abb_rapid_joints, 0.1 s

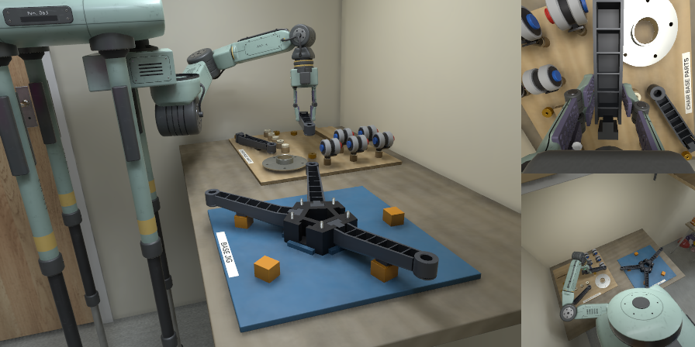R joints -75 105 73 110 -118 -97 66, 632 99 152, -4 -13 -99, -96 28 0, 36. Torso joints 595. Base. Camera 181 -1066 419, 23 91 -35, 96 -26 -6
MoveAbsJ [-75.4,105.0,72.6,109.8,-117.7,-97.4,66.3], vmax, fine, tool0;
g_MoveTo 35.6;
Set_torso [595.2];
Set_base [0.0,0.0,0.0];

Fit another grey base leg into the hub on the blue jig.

MoveAbsJ [-72.5,106.1,70.3,116.2,-121.2,-95.2,60.6], vmax, fine, tool0;
g_MoveTo 0.0;
